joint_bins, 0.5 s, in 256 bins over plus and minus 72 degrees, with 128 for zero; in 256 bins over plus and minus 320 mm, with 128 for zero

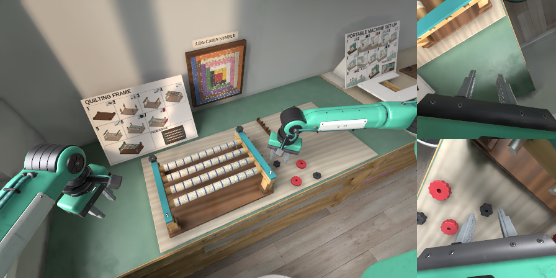R joints 74 75 -83 119 -98 84 107, 471 -387 54, 0 0 -100, 89 46 0, 43. L joints 105 35 -101 85 102 -89 -100, 662 197 207, 0 0 -100, -52 85 0, 40. Torso joints 578. Base. Camera 296 112 709, 52 -42 -75, -67 -74 -5

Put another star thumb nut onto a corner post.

126 127 124 127 124 123 129 100 128 128 128 128 128 128 128 93 128 128 128 128
